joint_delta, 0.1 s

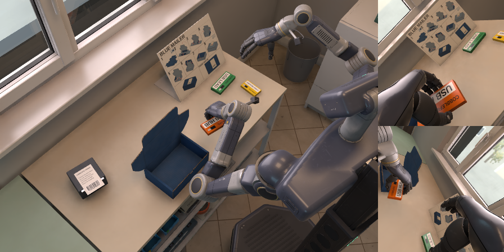R joints 43 84 -59 79 99 -77 -28, 562 -142 338, 8 16 -98, 48 86 18, 96, tips 15 -12 123, 21 105 124, 4 106 125, -12 107 122, -27 101 104. L joints 30 45 -67 111 17 -97 48, 484 87 161, 1 -1 -100, -100 1 -1, 50, tips 16 -15 124, 21 -80 126, 4 -80 125, -13 -80 122, -28 -75 109. Torso joints 540. Base. Camera -196 712 1458, 46 -32 -83, -56 -83 1

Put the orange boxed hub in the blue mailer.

R500500500499500500500500t500500500i500500500m500500500r500500500l500503498 L602461477558483477480485t501471494i499516497m500508499r500504499l500500500 B500500500
